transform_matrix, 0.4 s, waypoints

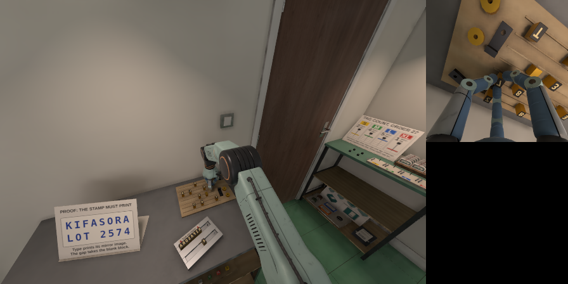R 635 -37 37, 0 -6 -100, -1 100 -6, 16, tips 0 -8 147, 17 10 147, -18 10 147. Base. Camera 54 178 726, 80 -31 -52, -36 -93 0
matrix: -1.000 -0.005 0.000 0.635 -0.005 0.998 -0.063 -0.037 0.001 -0.063 -0.998 0.037; gripper: 0.016; thumb: 0.000 -0.008 0.147; index: 0.017 0.010 0.147; middle: -0.018 0.010 0.147
base: 0.000 0.000 0.000

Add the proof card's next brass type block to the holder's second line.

matrix: -1.000 -0.018 -0.005 0.635 -0.018 0.998 -0.066 -0.037 0.007 -0.066 -0.998 0.040; gripper: 0.000; thumb: 0.000 0.002 0.141; index: 0.001 0.001 0.139; middle: -0.002 0.002 0.139
